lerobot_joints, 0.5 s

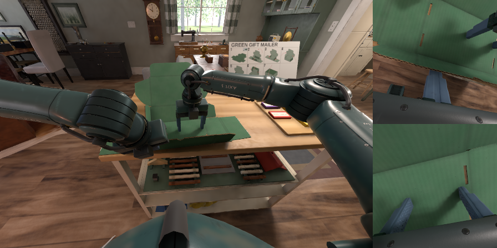R joints 94 19 -90 84 -88 90 -120, 501 -49 865, 4 1 -100, 9 -100 0, 85. L joints 109 35 -94 137 -103 83 -67, 363 72 916, 47 -11 -88, 11 -98 18, 0. Torso joints 266. Base. Camera 113 -5 1204, 77 -5 -64, -6 -100 0
{"right_j1.pos": 94.2, "right_j2.pos": 19.5, "right_j3.pos": -90.2, "right_j4.pos": 84.3, "right_j5.pos": -88.2, "right_j6.pos": 90.2, "right_j7.pos": -120.3, "right_grip.pos": 77, "left_j1.pos": 109.3, "left_j2.pos": 35.3, "left_j3.pos": -94.3, "left_j4.pos": 136.9, "left_j5.pos": -103.0, "left_j6.pos": 82.8, "left_j7.pos": -67.3, "left_grip.pos": 0, "t1.pos": 265.6, "forward.pos": 0.0, "left.pos": 0.0, "turn_left.pos": 0.0}

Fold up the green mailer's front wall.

{"right_j1.pos": 93.4, "right_j2.pos": 19.6, "right_j3.pos": -90.9, "right_j4.pos": 84.5, "right_j5.pos": -88.9, "right_j6.pos": 89.6, "right_j7.pos": -120.8, "right_grip.pos": 77, "left_j1.pos": 105.4, "left_j2.pos": 42.4, "left_j3.pos": -97.6, "left_j4.pos": 131.3, "left_j5.pos": -113.3, "left_j6.pos": 73.2, "left_j7.pos": -73.9, "left_grip.pos": 0, "t1.pos": 264.0, "forward.pos": 0.0, "left.pos": 0.1, "turn_left.pos": 0.0}
